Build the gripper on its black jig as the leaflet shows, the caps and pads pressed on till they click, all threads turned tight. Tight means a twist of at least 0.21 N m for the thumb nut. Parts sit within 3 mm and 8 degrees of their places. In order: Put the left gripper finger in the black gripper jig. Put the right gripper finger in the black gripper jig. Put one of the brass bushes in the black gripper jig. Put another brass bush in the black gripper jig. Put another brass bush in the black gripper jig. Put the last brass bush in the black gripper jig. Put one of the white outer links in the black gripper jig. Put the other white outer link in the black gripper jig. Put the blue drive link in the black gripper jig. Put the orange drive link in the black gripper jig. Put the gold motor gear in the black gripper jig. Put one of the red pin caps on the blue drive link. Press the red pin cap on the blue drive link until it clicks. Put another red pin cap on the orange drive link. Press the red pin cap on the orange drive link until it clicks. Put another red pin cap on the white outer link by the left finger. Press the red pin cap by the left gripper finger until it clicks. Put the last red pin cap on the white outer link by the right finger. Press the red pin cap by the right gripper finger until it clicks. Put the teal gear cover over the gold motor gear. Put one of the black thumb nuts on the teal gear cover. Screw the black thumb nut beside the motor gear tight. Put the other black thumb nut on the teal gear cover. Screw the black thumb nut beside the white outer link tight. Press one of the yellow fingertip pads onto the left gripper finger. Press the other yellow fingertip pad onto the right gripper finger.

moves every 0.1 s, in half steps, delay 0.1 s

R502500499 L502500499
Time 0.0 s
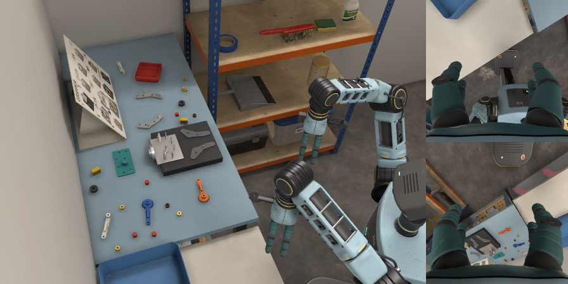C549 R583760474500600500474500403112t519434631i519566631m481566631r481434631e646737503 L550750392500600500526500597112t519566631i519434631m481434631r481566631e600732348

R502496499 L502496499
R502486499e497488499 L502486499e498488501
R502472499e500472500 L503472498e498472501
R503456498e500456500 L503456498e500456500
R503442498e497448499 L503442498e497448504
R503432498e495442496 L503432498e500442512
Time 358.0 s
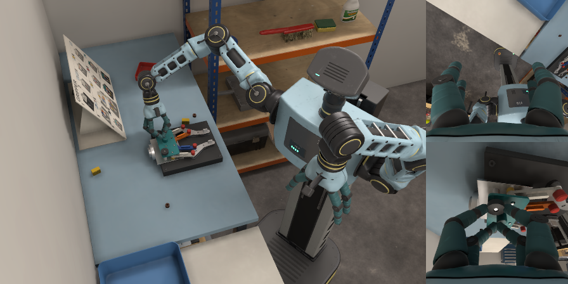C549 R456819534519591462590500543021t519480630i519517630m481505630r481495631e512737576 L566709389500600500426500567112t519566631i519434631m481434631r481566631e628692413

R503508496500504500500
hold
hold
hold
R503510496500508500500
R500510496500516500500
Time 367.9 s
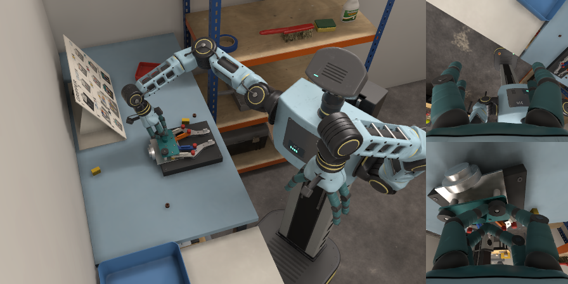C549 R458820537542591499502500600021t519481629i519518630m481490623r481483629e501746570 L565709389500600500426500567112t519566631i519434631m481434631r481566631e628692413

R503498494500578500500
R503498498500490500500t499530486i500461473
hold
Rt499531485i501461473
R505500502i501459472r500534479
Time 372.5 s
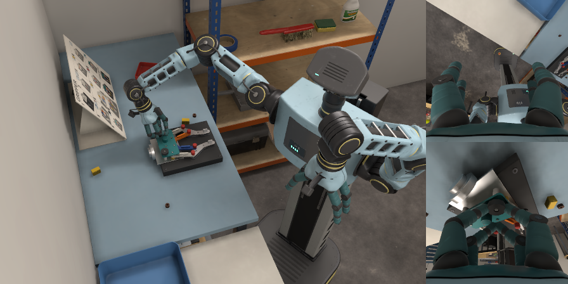C549 R458820536541590488529499596021t518481629i519518631m481503631r481494630e502745570 L566709390500600500426500567112t519566631i519434631m481434631r481566631e628692413

hold
R498496497
hold
hold
R497496495497512504500
R497494495498522505500
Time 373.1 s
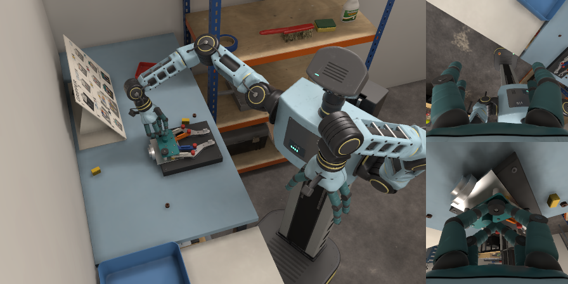C549 R458820536541590487531500595021t519481629i519518631m481503631r481494630e502744570 L566709390500600500426500567112t519566631i519434631m481434631r481566631e628693413

R496494493498530505500
R496494493499532503500e513498511
R497494495498524501500e509502509
R497496495
hold
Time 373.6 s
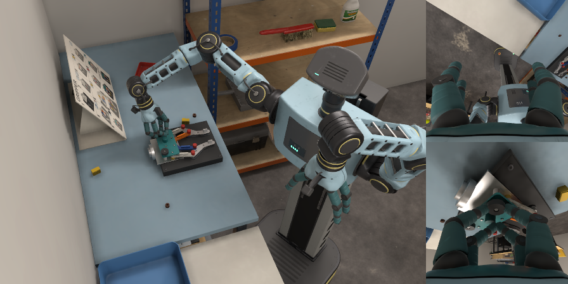C549 R458819535538590480546500589021t519481629i519517631m481504631r481495629e504744572 L566709390500600500426500567112t519566631i519434631m481434631r481566631e628692413

hold
hold
R502498499500500500500
hold
hold
hold
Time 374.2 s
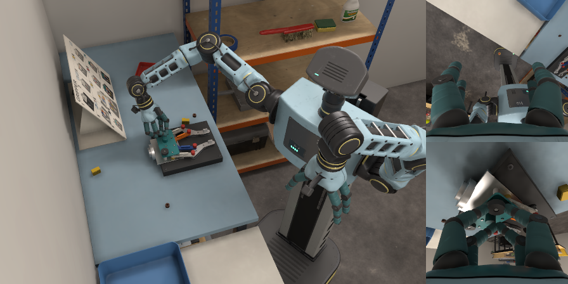C549 R458819535538590480546500589021t519481629i519517631m481504631r481495629e504744572 L566709390500600500426500567112t519566631i519434631m481434631r481566631e628692413

R502498499500500500500
hold
Rm500461465r500536469
Rm500462465r500535469
R503498501500500500500t500526488i500458470r500534470
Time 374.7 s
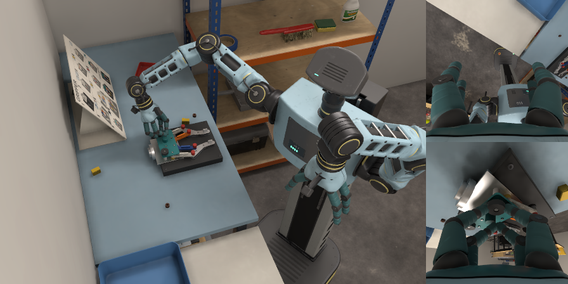C549 R458820535539590480546500589021t518480629i519517630m481503630r481494629e504744571 L566709389500600500426500567112t519566631i519434631m481434631r481566631e628692413

Rm500463465
Rm500464465r500533470
Rm500465466r500532470
Rt500521491i500464478m500471475r500526477
R501496497502504503500t500508497i500485494m500492493r500508493
R498496497501506506500t500499500i500501500m500508502r500494501
R497494495t500497500i500503500m500511502r500492501
Rt500495500i500504499m500511502r500490501
R501496497t500492501i500505500m500520502r500483502
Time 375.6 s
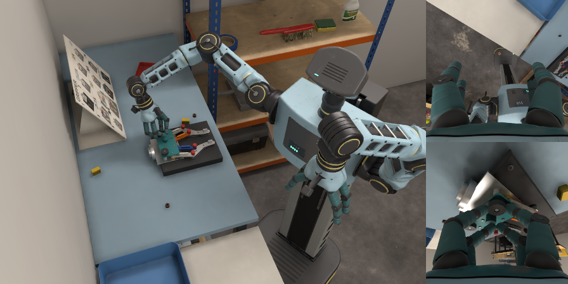C549 R457819535537591480548501588028t518478629i519522631m481510630r481488628e504743572 L566709390500600500426500567112t519566631i519434631m481434631r481566631e628692413

Rt500496501i500505500m500517501r500486502
Rt500501501
Ri500501500m500505500r500496501
R503494501i500499500m500501500r500499501
R504486500m500499500
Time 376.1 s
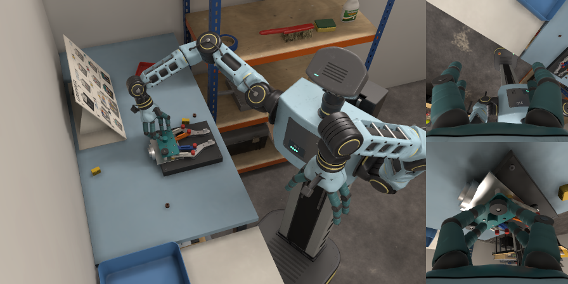C549 R457819535536591479548501588035t518475631i519526631m481528631r481473630e505743572 L566709389500600500426500567112t519566631i519434631m481434631r481566631e628692413

R504472500503500501500r500501500
R504454500r500501500
R503446501m500499500
R503450501m500499500r500501500
R503464501m500499500
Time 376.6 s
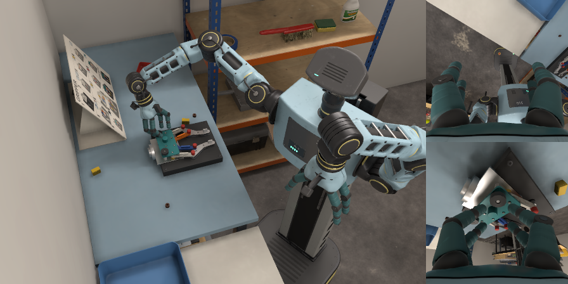C549 R457812535536591480548500588034t518475631i519525631m481527631r481473631e506741573 L566709389500600500426500567112t519566631i519434631m481434631r481566631e628692413

R503478501499500498500m500498500r500501500
hold
Rm500499500
hold
hold
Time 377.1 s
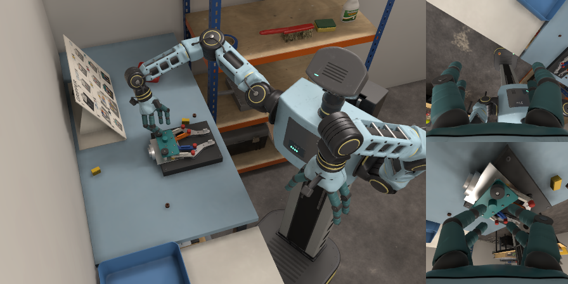C549 R457809535537591480548500588034t518475631i519525631m481525631r481474631e506741573 L565709389500600500426500567112t519566631i519434631m481434631r481566631e628692413

B498497502
B492487508
R503500501 B485475516
B481467521
B482469520
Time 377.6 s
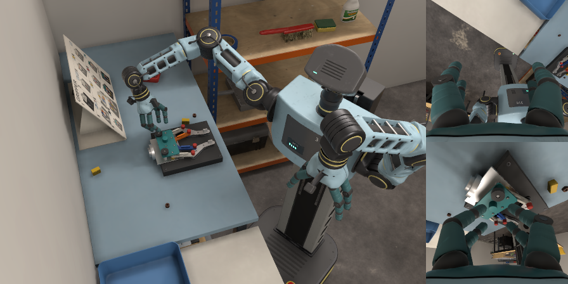C549 R453808538537591482544500590034t518475631i519525631m481525631r481474631e501741579 L567710397500600500423500564112t519566631i519434631m481434631r481566631e628692424

B488480512
B495489506
B499486507
B500474513
B499465517
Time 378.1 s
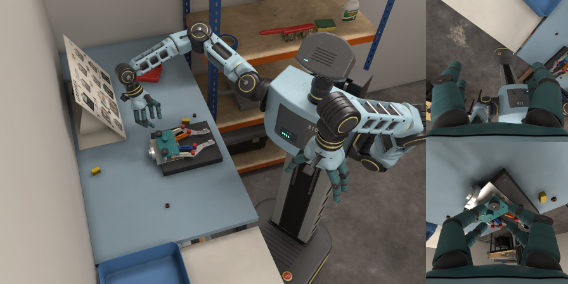C549 R446808540538591484541499591034t518475631i519525631m481525631r481474631e491741584 L567710403499600501421499561112t519566631i519434631m481434631r481566631e625693434

B499463517
B499469514
B499482508
hold
hold
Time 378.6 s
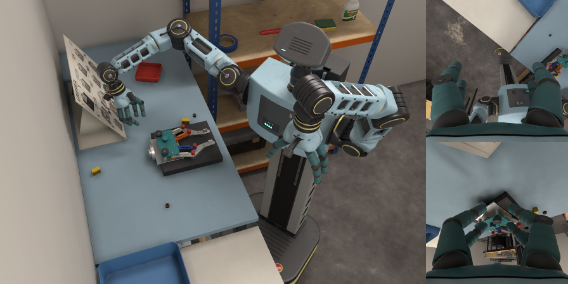C549 R433810544539591484537500593034t518475631i519525631m481525631r481474631e479741588 L558709414501600500418501558112t519566631i519434631m481434631r481566631e619693443

hold
hold
hold
hold
hold
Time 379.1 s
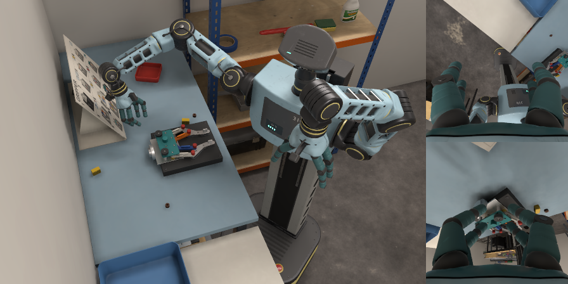C549 R434809544539591485537500593034t518475631i519525631m481525631r481474631e479741587 L559709413500600500418500558112t519566631i519434631m481434631r481566631e619692444

hold
hold
hold
hold
hold
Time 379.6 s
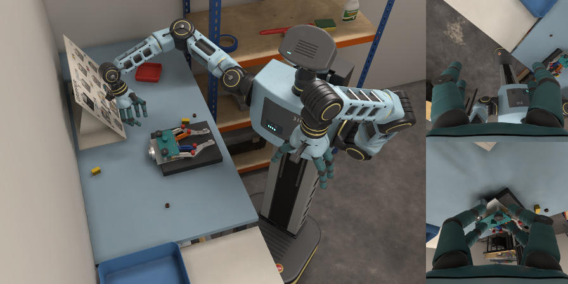C549 R434809543539591485537500593034t518475631i519525631m481525631r481474631e479741587 L560709413500600500418500558112t519566631i519434631m481434631r481566631e619692443

hold
R504498486501504502500
R502502471500508504500t501499500i500501500m500501500
R498508444502516508500
R492514415505524513500t500498500i500502500m500502500r500499500
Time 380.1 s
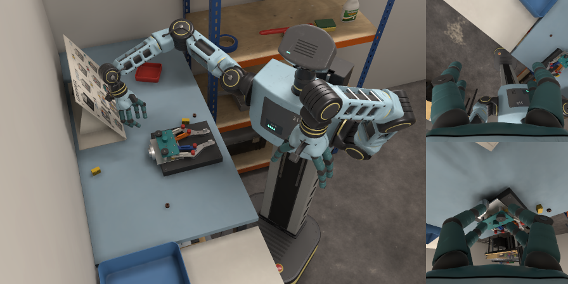C549 R434809540537592484540500591035t519475631i519526631m481526631r481474631e478742587 L560709413500600500418500558112t519566631i519434631m481434631r481566631e619692443

R479520384509534516500
R466526361511542519500t500497500i500502500m500502500r500497500
R443530356514548522500m500502500
R419536362515552524500i500502500m500502500
R393540381517554523500
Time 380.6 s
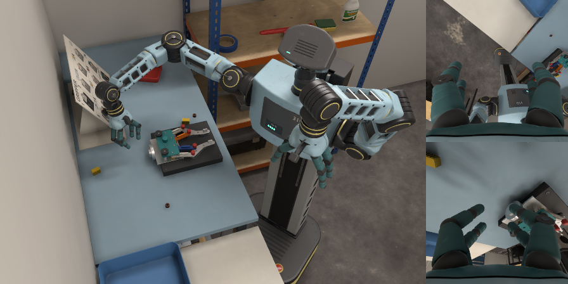C549 R425815515521597485563498577040t519472631i519528631m481528631r481472631e468753576 L560709412500600500418500558112t519566631i519434631m481434631r481566631e619692443

R375544402517552523500
R376544425517546518500
R391544444515538515500
R421538464511526512500
R450530480509516511500
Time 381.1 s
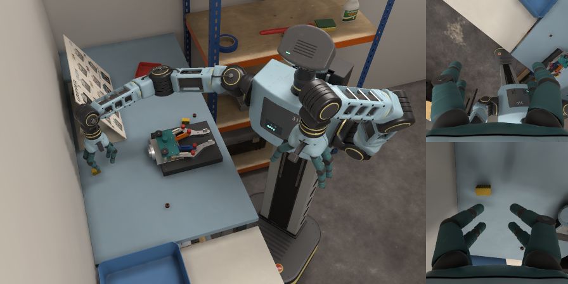C549 R402824499508599490583499555041t519471631i519529631m481529631r481471631e460769549 L559709412500600500418500558112t519566631i519434631m481434631r481566631e619692444

R476518493507508508500
R490510499
R498502501502502503500
hold
hold
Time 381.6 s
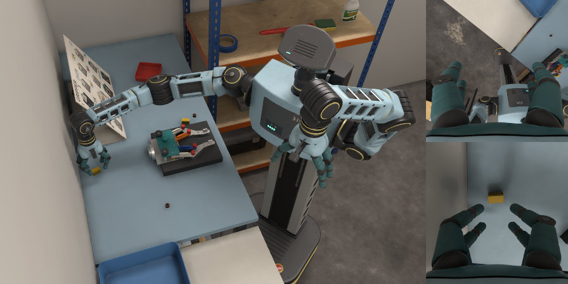C549 R398827498505600493585500552041t519471631i519529631m481529631r481471631e460770544 L560709413500600500418500558112t519566631i519434631m481434631r481566631e619692444

R503498501
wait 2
Re497488499
Re496478500
Re494470501
Re497470502
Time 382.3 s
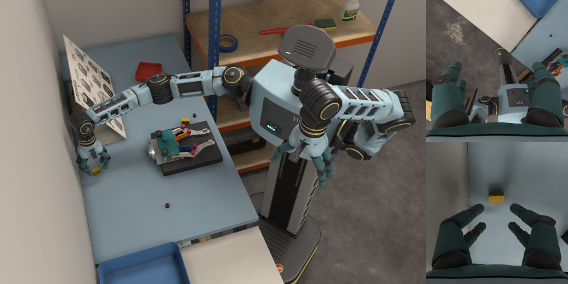C549 R398827498504600493585500552041t519471631i519529631m481529631r481471631e460767545 L560709413500600500418500558112t519566631i519434631m481434631r481566631e619692444

Re495470498
Re496470497
R503498501e498470497
Re496470493
hold
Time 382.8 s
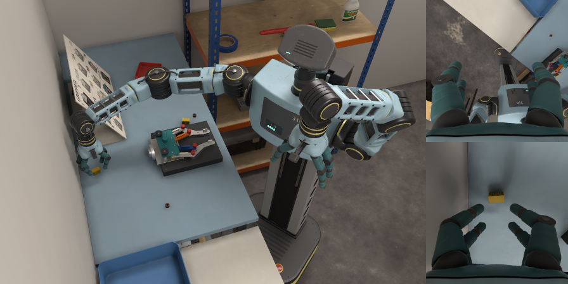C549 R398827498504600493585500552041t519471631i519529631m481529631r481471631e459761545 L560709413500600500418500558112t519566631i519434631m481434631r481566631e619692444

hold
Re499490494
hold
hold
hold
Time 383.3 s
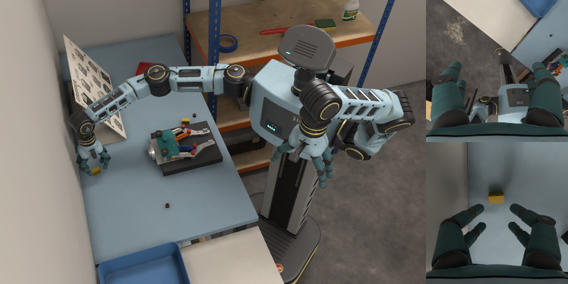C549 R398827498504600493585500552041t519471631i519529631m481529631r481471631e459759545 L560709413500600500418500558112t519566631i519434631m481434631r481566631e619692444

hold
R504502503500498500500
R504508503500496500500
R503520501500494500500
R504530500500490500500
R504536500
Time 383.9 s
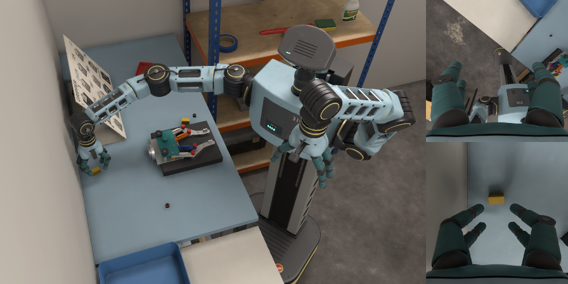C549 R398829498505600493584500554041t519471631i519529631m481529631r481471631e459760544 L560709413500600500418500558112t519566631i519434631m481434631r481566631e619692444

R503536501500494500500
R503532501500496500500
R503526501t500504500i500495500m500495500r500504500
R504518500
R504512500t500504500m500495500r500504500
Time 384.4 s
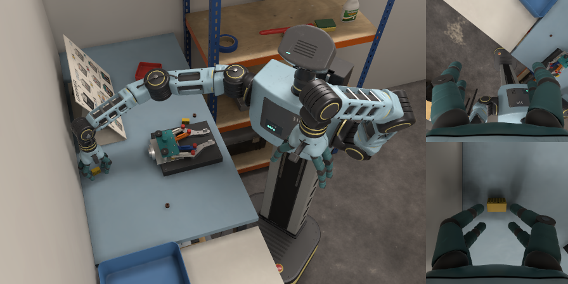C549 R398836498505600493582499557037t519473631i519527631m481527631r481473631e459763542 L560709413500600500418500558112t519566631i519434631m481434631r481566631e619692444

Rt500504500i500496500m500495500r500504500
Rt500504500i500496500m500495500r500504500
Rt500504500i500496500m500495500r500504500
R503498501t500499500i500501500m500495500r500504500
Ri500501500m500495500r500504500
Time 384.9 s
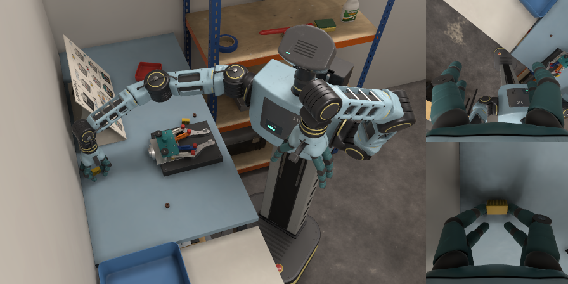C549 R398837498505600493582500557029t519478631i519523631m481519631r481479631e459763541 L560709413500600500418500558112t519566631i519434631m481434631r481566631e619692444

Rm500495500r500504500
Rm500495500r500504500
Rm500495500r500504500
Rm500495500r500504500
Rm500495500r500504500
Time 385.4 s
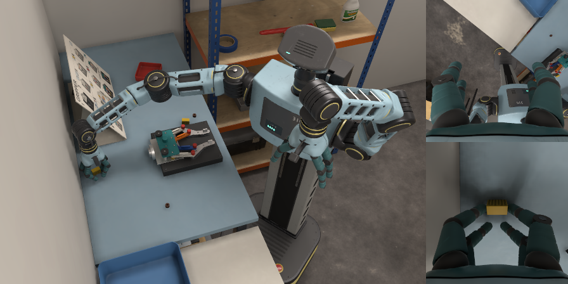C549 R398837498505600493582500557032t519476631i519524631m481512631r481485631e459763541 L560709413500600500418500558112t519566631i519434631m481434631r481566631e619692444

Rm500495500r500504500
Rm500495500r500504500
Rm500495500r500504500
Rm500497500r500504500
Rr500504500
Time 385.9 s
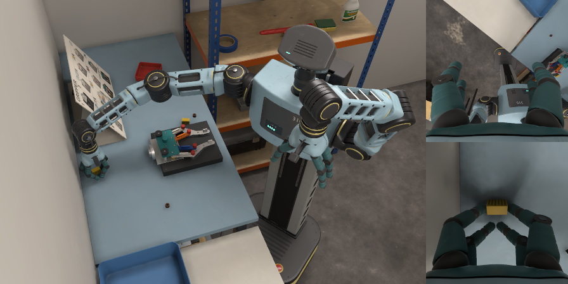C549 R398837498505600493582500557032t519476631i519524631m481505631r481490631e459763541 L560709413500600500418500558112t519566631i519434631m481434631r481566631e619692444

Rr500504500
R503498501498500501500r500505500
Rt500508498i500486496m500486493r500512494
Rt500504500i500495500m500498499r500504499
Ri500496499m500493497r500506497
Rt500511496i500483494m500481489r500519490
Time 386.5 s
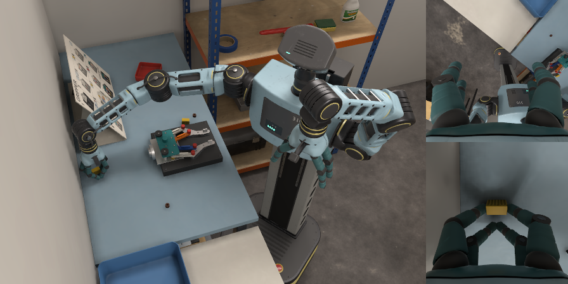C549 R398837498505600492582500557028t519477631i519522631m481505632r481493631e459763542 L560709413500600500418500558112t519566631i519434631m481434631r481566631e619692444

Rt500520492i500470486m500470480r500530481
Rt500522490i500466483m500467476r500533477
Rt500521491m500467476r500533477
R504496500
R504492500
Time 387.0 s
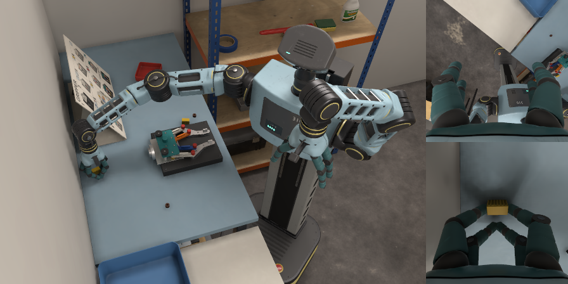C549 R398838498505600492582500557025t519480630i519522631m481504631r481495631e459763542 L560709413500600500418500558112t519566631i519434631m481434631r481566631e619692444

R505484502i500466482
R506472503
R516458507500502500500
R546442520502506499500
R583430534502510499500
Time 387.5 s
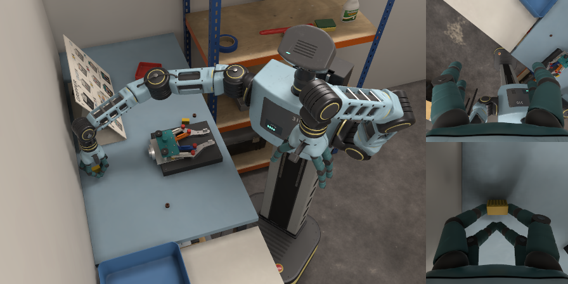C549 R399833499505600492582500557025t519480630i519521631m481504631r481495631e459760547 L560709412500600500418500558112t519566631i519434631m481434631r481566631e619692444

R613426547500512500500
R632428557500514500500
R640434559499516498500
R646440561501516497500
R648444560500518496500
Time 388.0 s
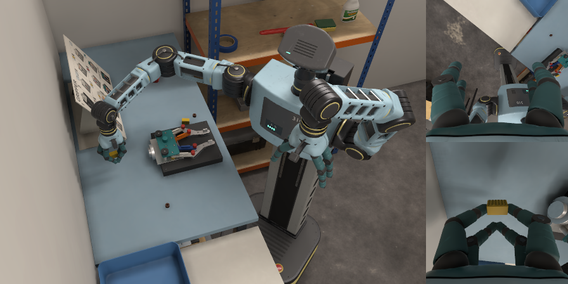C549 R421820508502600492587502549025t519480630i519521631m481504631r481495631e468755576 L560709413500600500418500558112t519566631i519434631m481434631r481566631e619692444

R648448560500518496500e579500600
R646452561500518496500e585504592
R644458562501516497500e588506584
R631468555503514496500e585508571
R613478547503512496500e575508557
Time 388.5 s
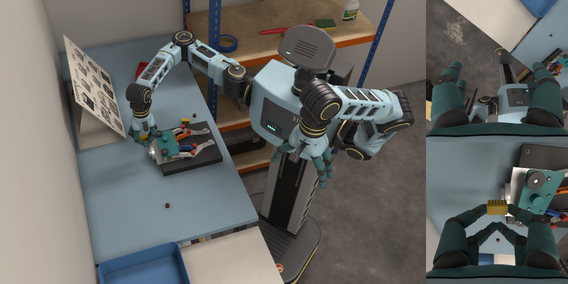C549 R449810520501600491593502538025t519480630i519521631m481504631r481495631e485756595 L560709413500600500418500558112t519566631i519434631m481434631r481566631e618693443

R585492533502510495500
R558500523
R533504514
hold
hold
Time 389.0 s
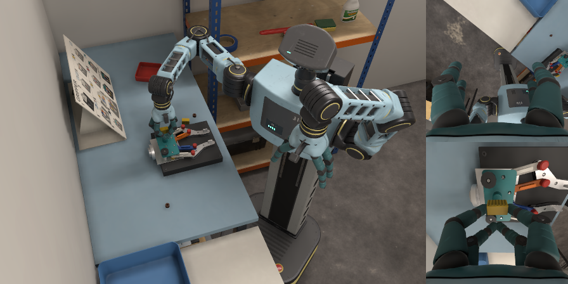C549 R463809526502600492594500533025t519480630i519521631m481504631r481495631e493757600 L560709412500600500418500558112t519566631i519434631m481434631r481566631e618692443

R505498502
hold
hold
B498503500
B491511500
B482523499
